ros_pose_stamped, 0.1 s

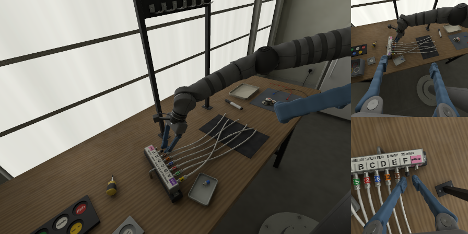R 775 -62 42, 37 21 -90, 68 -73 11, 16. L 403 139 413, 47 -54 -70, -82 -55 -13, 124. Camera 562 420 584, 24 -77 -59, -97 -22 -11
right_pose: {position: {x: 0.7752, y: -0.0621, z: 0.0419}, orientation: {x: -0.903, y: -0.369, z: -0.218, w: 0.029}}
right_gripper: {position: 0.0158}
left_pose: {position: {x: 0.4034, y: 0.1392, z: 0.4126}, orientation: {x: 0.801, y: -0.457, z: 0.366, w: 0.126}}
left_gripper: {position: 0.1240}

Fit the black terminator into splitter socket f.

right_pose: {position: {x: 0.7815, y: -0.0548, z: 0.0459}, orientation: {x: -0.903, y: -0.370, z: -0.218, w: 0.030}}
right_gripper: {position: 0.0160}
left_pose: {position: {x: 0.4034, y: 0.1392, z: 0.4126}, orientation: {x: 0.801, y: -0.456, z: 0.366, w: 0.125}}
